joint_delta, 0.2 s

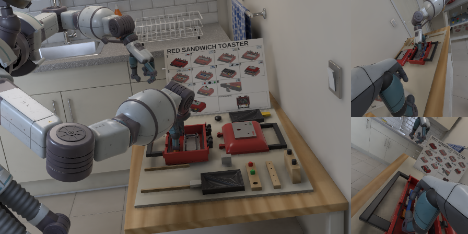R joints 92 45 -76 106 96 -59 -35, 636 -41 46, -5 4 -100, 4 100 3, 22, tips 24 29 134, 25 86 135, 9 56 80. L joints 107 91 -82 135 86 -51 4, 515 314 178, 0 0 -100, -75 66 0, 28, tips 24 -25 134, 24 -92 136, 9 -54 92. Torso joints 435. Base. Camera 740 -1639 754, -6 93 -35, 99 2 -11

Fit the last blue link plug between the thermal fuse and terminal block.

R498501499502494504499485t501514495i502486494m500500500 L500500500500500500500501t500500500i500500500m500500500 B500500500
